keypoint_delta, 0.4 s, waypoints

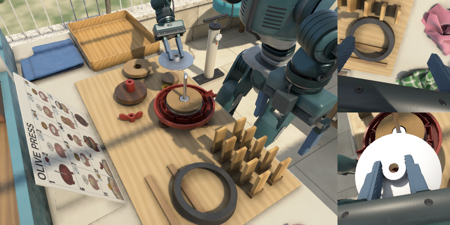R 21 491 773, 26 67 -70, -94 0 -35, 33. L 229 389 331, 0 100 0, 51 0 -86, 110. Base. Camera 694, -1 71 70, 100 1 0

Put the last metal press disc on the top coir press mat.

R518451423470499487530499510 L500500500 B500500500
